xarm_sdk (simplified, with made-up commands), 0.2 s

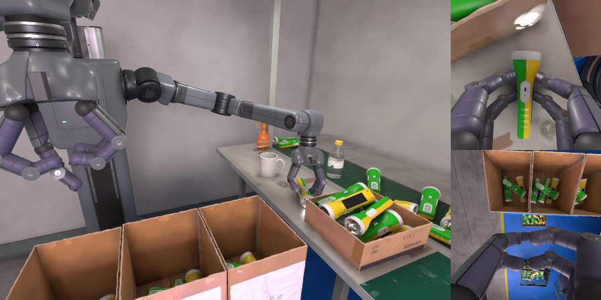R 687 41 323, 0 0 -100, 0 100 0, 0, tips 0 0 176, 22 14 130, -22 14 130, -22 -13 130. L 490 702 32, 16 -10 -98, -50 -86 0, 30, tips 22 24 176, 22 -25 176, -22 -22 175, -22 20 176. Camera 1068 119 481, -86 39 -34, 41 91 -1
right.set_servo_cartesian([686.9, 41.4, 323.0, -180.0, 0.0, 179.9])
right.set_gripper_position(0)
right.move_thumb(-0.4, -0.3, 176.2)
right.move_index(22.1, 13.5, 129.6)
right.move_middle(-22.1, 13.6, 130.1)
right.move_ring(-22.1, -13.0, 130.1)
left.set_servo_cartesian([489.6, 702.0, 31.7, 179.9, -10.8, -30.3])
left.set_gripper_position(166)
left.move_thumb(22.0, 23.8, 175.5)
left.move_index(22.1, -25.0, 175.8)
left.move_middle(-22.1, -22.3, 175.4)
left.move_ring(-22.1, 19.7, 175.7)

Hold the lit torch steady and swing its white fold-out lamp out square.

right.set_servo_cartesian([686.9, 41.6, 323.0, -180.0, 0.0, 179.9])
right.move_thumb(-0.2, -0.9, 176.0)
right.move_index(22.1, 13.7, 129.8)
right.move_middle(-22.1, 13.7, 130.0)
right.move_ring(-22.1, -13.2, 130.0)
left.set_servo_cartesian([489.6, 702.3, 38.4, 179.9, -10.7, -30.3])
left.set_gripper_position(79)
left.move_thumb(22.1, 4.4, 168.0)
left.move_index(22.1, 5.5, 162.8)
left.move_middle(-22.1, 6.2, 162.8)
left.move_ring(-22.1, -9.8, 162.4)
